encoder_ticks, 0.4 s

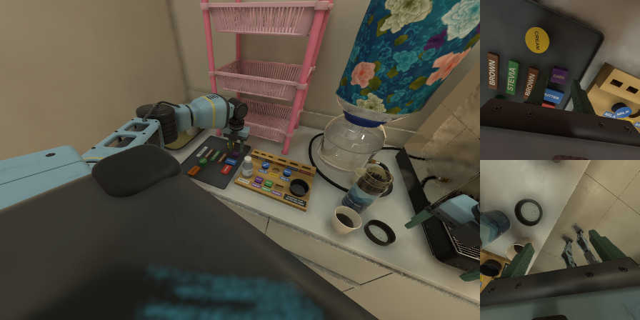R joints 89 43 -77 102 86 -98 92, 450 -216 161, 0 0 -100, -56 -83 0, 100. L joints 86 48 -89 60 86 -81 34, 541 447 50, -2 2 -100, 37 -93 -2, 42. Torso joints 519. Base. Head 39 43. Camera 74 51 548, 57 45 -68, 62 -78 0
3057,2540,1167,3211,3023,933,3096,100,3024,2595,1037,2734,3029,1125,2438,42,519,0,0,2048,2486,2539

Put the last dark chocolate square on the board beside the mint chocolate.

3058,2540,1168,3212,3023,932,3097,100,2995,2586,1040,2713,3026,1156,2423,42,519,0,0,2048,2486,2539
